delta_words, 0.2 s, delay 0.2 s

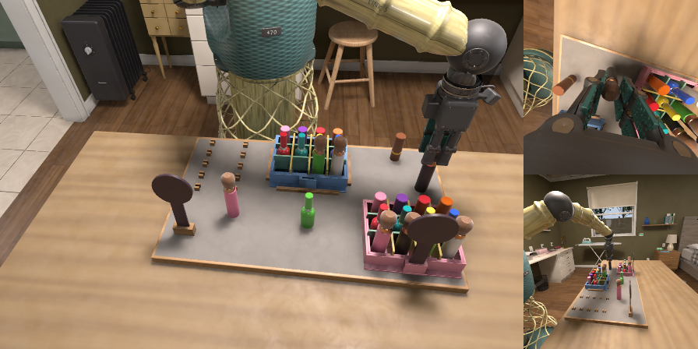R 335 544 568, 0 100 0, -14 0 -99, 26. Camera 679, -3 72 69, 100 5 0

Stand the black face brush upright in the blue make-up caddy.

R left 4 up 43 close 3
